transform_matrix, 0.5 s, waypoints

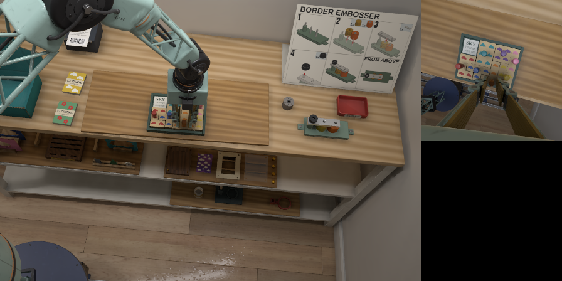R 407 -703 73, 0 5 -100, -11 -99 -5, 27. Base. Camera -320 -619 1375, 44 -11 -89, -14 -99 5
matrix: 0.994 -0.113 0.003 0.407 -0.113 -0.992 0.047 -0.703 -0.003 -0.047 -0.999 0.073; gripper: 0.027
base: 0.000 0.000 0.000

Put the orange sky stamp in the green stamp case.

matrix: 0.994 -0.114 0.002 0.407 -0.113 -0.992 0.048 -0.707 -0.003 -0.048 -0.999 0.149
